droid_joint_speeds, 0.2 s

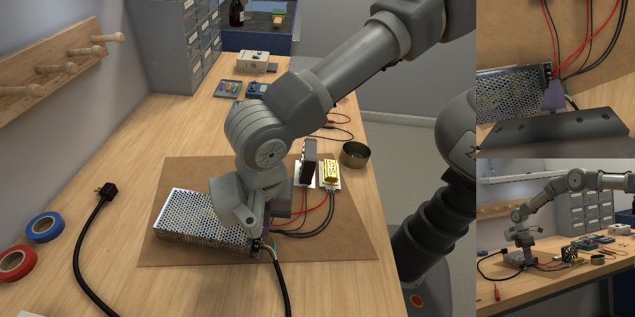R joints 16 76 5 46 -5 64 -59, 656 -156 939, -10 2 -99, -73 68 9, 0. Torso joints 266. Camera 835 38 1360, -39 -61 -69, -84 55 -1

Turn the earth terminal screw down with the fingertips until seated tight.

[-0.04, -0.02, -0.16, 0.07, 0.30, -0.08, 1.12, 1.00, 0.000]
